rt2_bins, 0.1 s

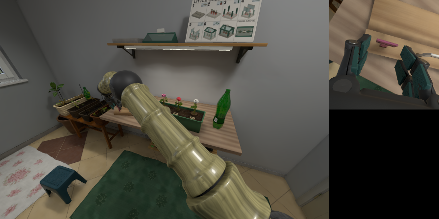R 1080 -66 97, 37 -24 -90, -54 -84 0, 58. Base. Head -28 31. Camera 130 -42 578, 76 -40 -52, -47 -88 0

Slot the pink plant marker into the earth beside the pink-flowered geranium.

0 130 127 124 128 128 128 124 128 128 128 128 128
